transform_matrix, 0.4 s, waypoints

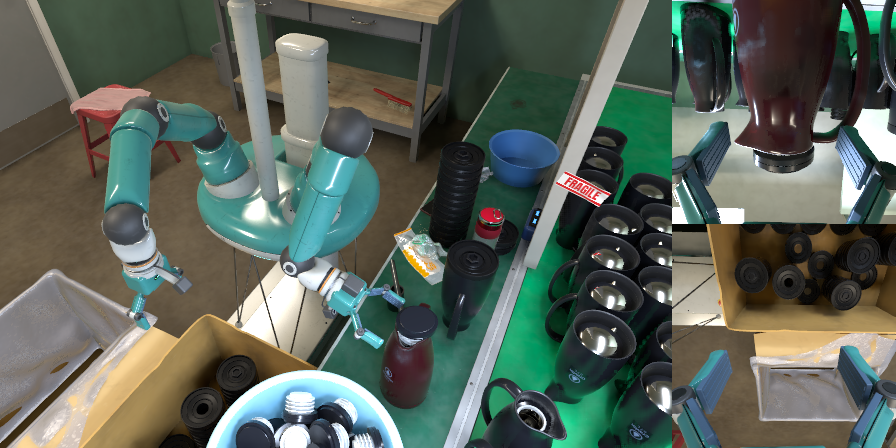R 541 78 236, 1 0 -100, 100 6 1, 96. L 346 507 217, -1 94 -34, -100 -1 0, 96. Camera 862 682 1011, -63 -36 -69, -49 87 -2
right matrix: -0.058 0.998 0.006 0.541 0.998 0.058 -0.001 0.078 -0.001 0.006 -1.000 0.236; gripper: 0.096
left matrix: 0.001 -1.000 -0.007 0.346 -0.341 -0.007 0.940 0.507 -0.940 0.002 -0.341 0.217; gripper: 0.096

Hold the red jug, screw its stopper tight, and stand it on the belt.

right matrix: -0.058 0.998 0.005 0.542 0.998 0.058 -0.001 0.078 -0.001 0.005 -1.000 0.236
left matrix: 0.000 -1.000 -0.007 0.345 -0.342 -0.006 0.940 0.533 -0.940 0.002 -0.342 0.208
